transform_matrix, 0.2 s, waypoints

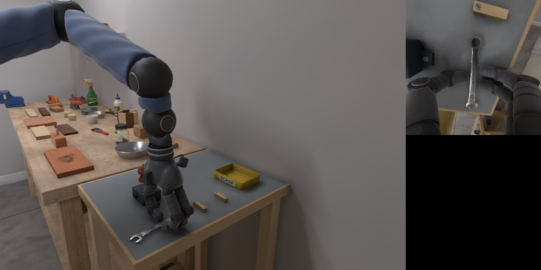R 443 -639 3, -2 -3 -100, -45 -89 3, 22, tips 0 -23 158, 15 22 160, -15 22 160. Base. Camera -62 -886 405, 92 27 -29, 29 -96 1
matrix: 0.895 -0.446 -0.018 0.443 -0.446 -0.895 -0.027 -0.639 -0.004 0.032 -0.999 0.003; gripper: 0.022; thumb: 0.000 -0.023 0.158; index: 0.015 0.022 0.160; middle: -0.015 0.022 0.160
base: 0.000 0.000 0.000

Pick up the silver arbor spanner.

matrix: 0.895 -0.446 -0.030 0.443 -0.447 -0.893 -0.053 -0.636 -0.003 0.061 -0.998 0.005; thumb: 0.000 -0.023 0.159; index: 0.015 0.021 0.160; middle: -0.015 0.021 0.160
base: 0.000 0.000 -0.001
